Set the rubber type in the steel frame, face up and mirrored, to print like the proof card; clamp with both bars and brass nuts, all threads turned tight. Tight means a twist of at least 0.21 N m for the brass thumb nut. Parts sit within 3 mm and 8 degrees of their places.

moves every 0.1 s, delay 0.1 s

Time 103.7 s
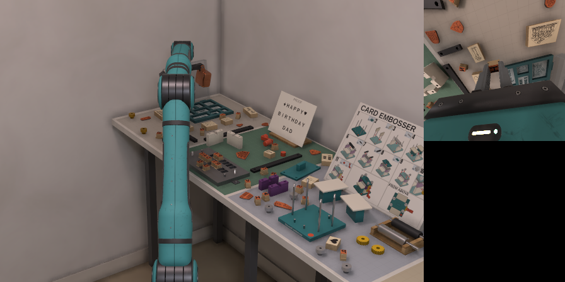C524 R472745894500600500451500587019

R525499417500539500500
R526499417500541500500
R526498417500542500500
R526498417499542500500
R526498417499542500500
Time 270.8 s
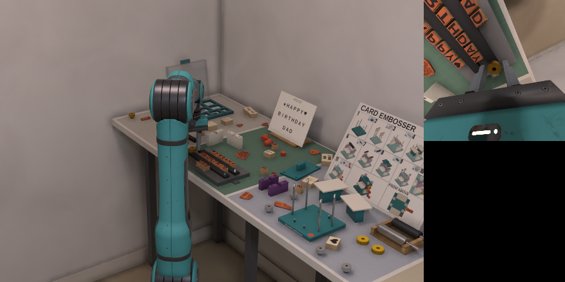C524 R483759819500600500407500463037

R500499499500430500500
R500498499500430500500
R500498499500430500500
R500498499500431500500
R500499499500431500500
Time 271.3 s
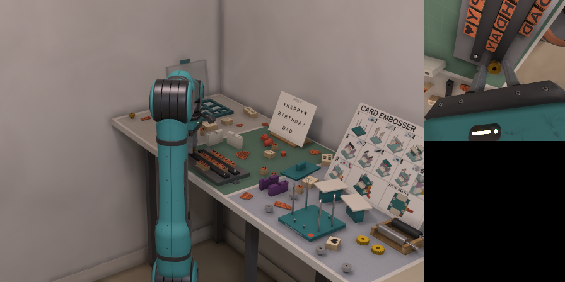C524 R483759819500600500480500402037

R500499499499430500500
R501499499499430500500
R500499499500430500500
R500499499500430500500
R500499498500434500500
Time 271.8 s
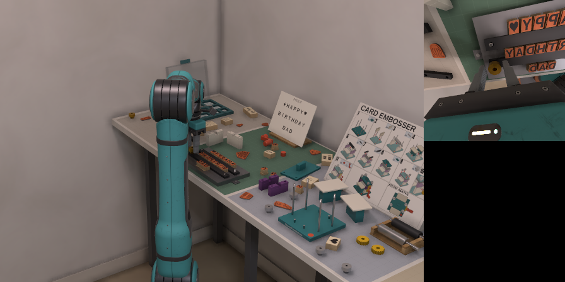C524 R483759819500600500570500428037

R500499499500452500500
hold
hold
R500498499500497500464
hold
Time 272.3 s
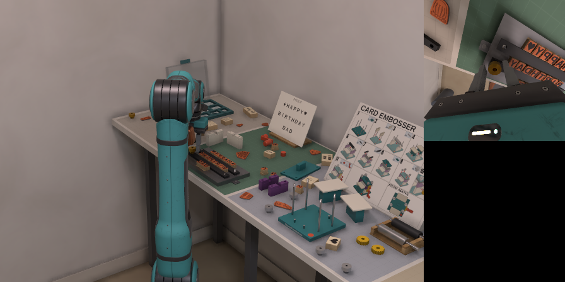C524 R483759819500600500596500472037

hold
hold
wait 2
R500499499500522500500
R500499499500544500500
R500499499500561500500
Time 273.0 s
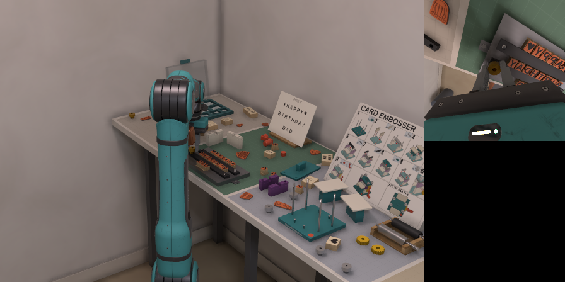C524 R483759819500600500595500469026

R500499499500567500500
R499499499500569500500
R499499499500570500500
R499499499500570500500
R499499499500570500500
